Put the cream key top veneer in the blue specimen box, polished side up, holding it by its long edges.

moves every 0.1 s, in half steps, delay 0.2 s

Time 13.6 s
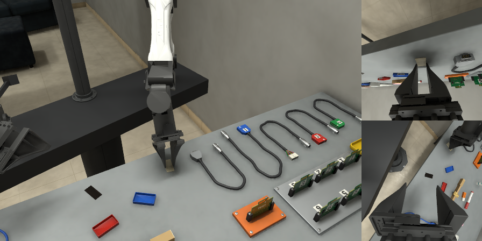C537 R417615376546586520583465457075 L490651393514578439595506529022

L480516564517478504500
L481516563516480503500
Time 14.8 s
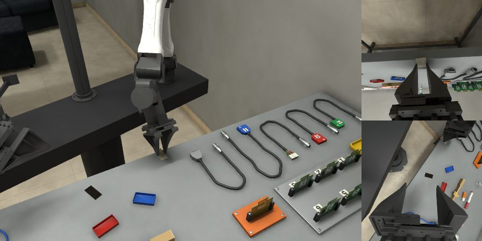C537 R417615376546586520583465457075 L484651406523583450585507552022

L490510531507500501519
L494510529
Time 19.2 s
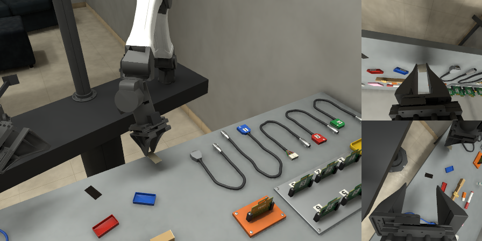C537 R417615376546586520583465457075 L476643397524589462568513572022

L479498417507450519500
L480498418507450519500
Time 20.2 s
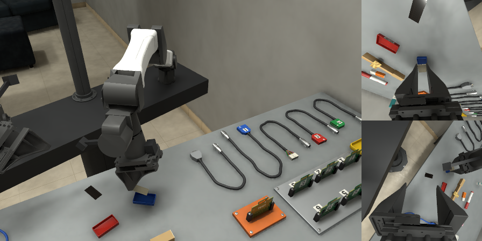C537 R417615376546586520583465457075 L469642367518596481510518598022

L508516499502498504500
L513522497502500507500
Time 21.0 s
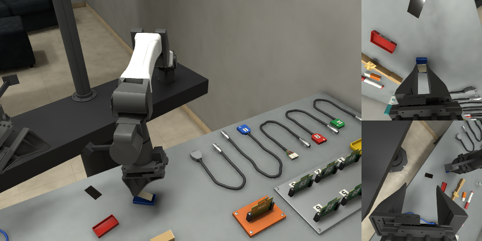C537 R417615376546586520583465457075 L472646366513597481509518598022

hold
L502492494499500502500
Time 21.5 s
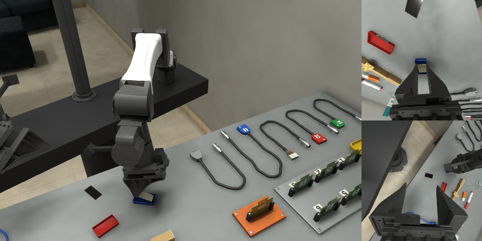C537 R417615376546586520583465457075 L472647367513598482509517598022

L507520498
L507522498
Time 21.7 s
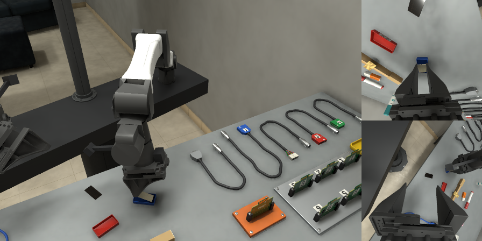C537 R417615376546586520583465457075 L472646366513597481509518598022

L508522496
L510520498
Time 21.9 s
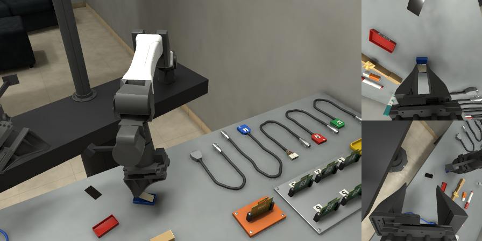C537 R417615376546586520583465457075 L473647366513597482509517598022

L510522501
L509524502
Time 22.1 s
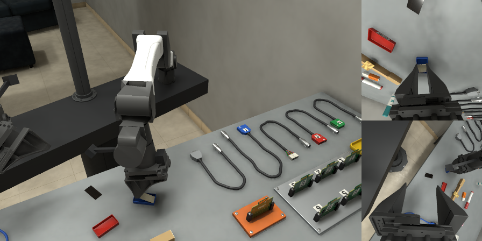C537 R417615376546586520583465457075 L473647365513597481509518598022

L506520505
hold
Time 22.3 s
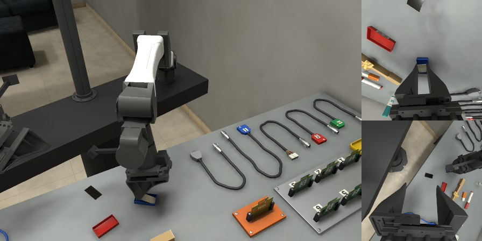C537 R417615376546586520583465457075 L474648365513597481509518598022

hold
hold
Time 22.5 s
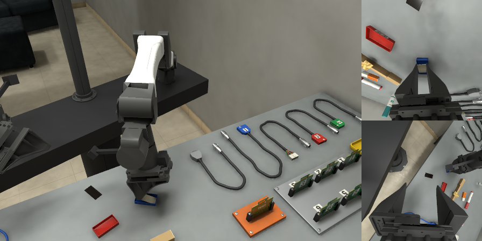C537 R417615376546586520583465457075 L474648365513597481509518598022

L503514503
L504514501
L504514501
L504514501502500501510
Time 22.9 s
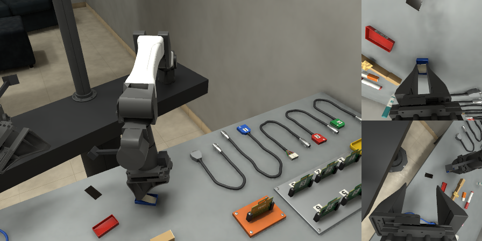C537 R417615376546586520583465457075 L474648365513597481509518598022

L503516503502500501508
hold
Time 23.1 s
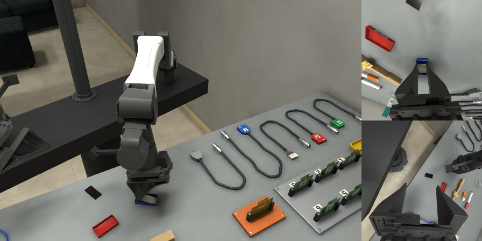C537 R417615376546586520583465457075 L474648365513597481509518598022

L503512505504500501500
L503500503502500501500
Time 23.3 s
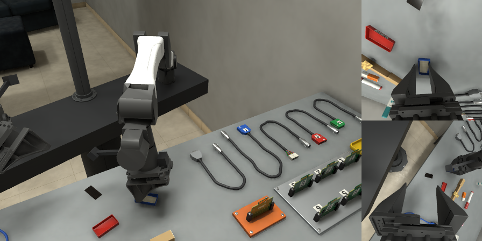C537 R417615376546586520583465457075 L474649365513597480509519598030

L500474497499500502500
L498446493493500502500
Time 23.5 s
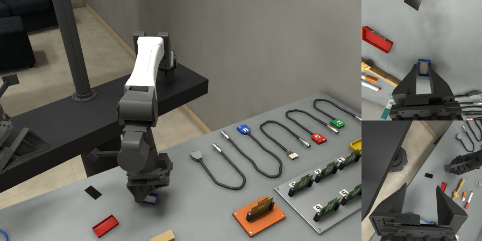C537 R417615376546586520583465457075 L474650365513597481509518598030

L501428496482500503500
L504426508471500504500
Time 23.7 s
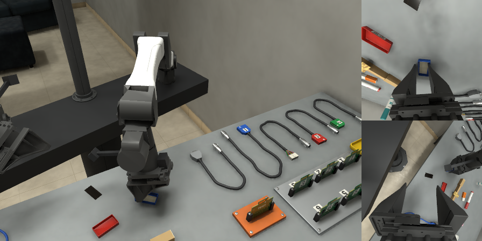C537 R417615376546586520583465457075 L474649365513597481509518598030

L502420523462500505500
L504414527456500505500
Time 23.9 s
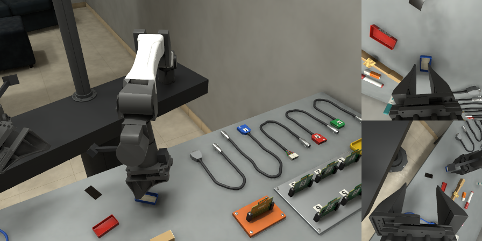C537 R417615376546586520583465457075 L474644365513597478509521597030

L506418531456500505500
L505434538462500505500
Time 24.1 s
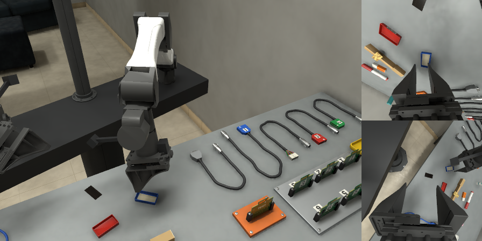C537 R417615376546586520583465457075 L474639367512594469508530595030

L503454539472502502500
L504466532477502502500
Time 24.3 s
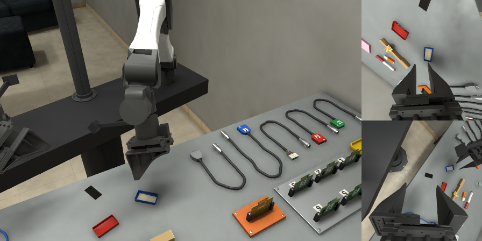C537 R417615376546586520583465457075 L474631369511589455508545589030

L505476519
hold
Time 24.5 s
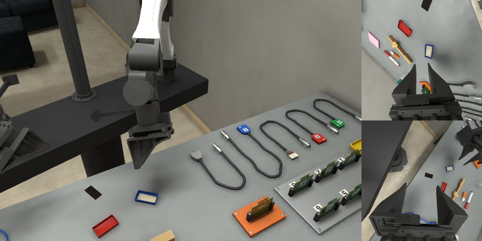C537 R417615376546586520583465457075 L474626372510584446508553584030

hold
L502488501
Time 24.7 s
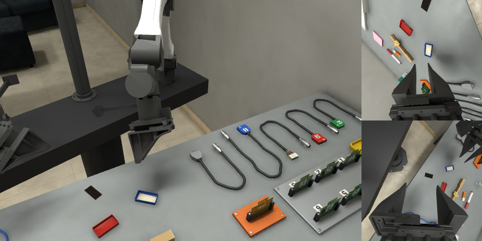C537 R417615376546586520583465457075 L475625375509582443508556582030

hold
hold
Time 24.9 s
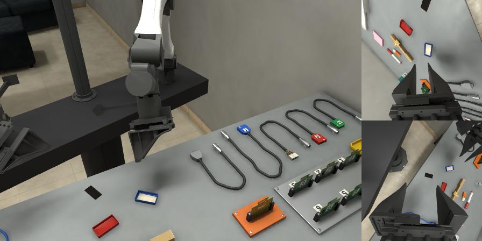C537 R417615376546586520583465457075 L475625375510582443508556582030

hold
hold
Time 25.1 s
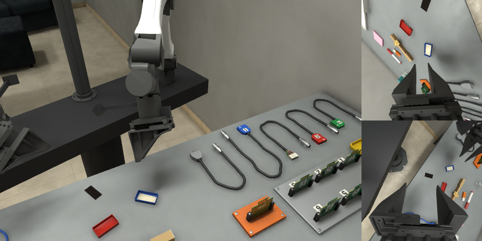C537 R417615376546586520583465457075 L475625375510582443508557582030

hold
hold
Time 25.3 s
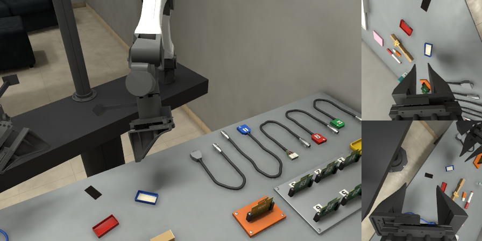C537 R417615376546586520583465457075 L475625375510582443508556582030

hold
hold
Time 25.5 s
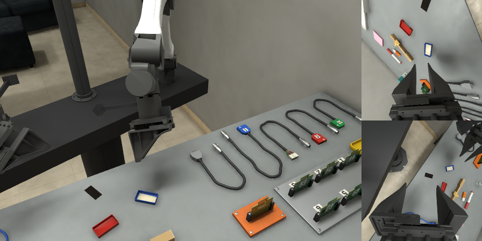C537 R417615376546586520583465457075 L475625375510582443508556582030

done
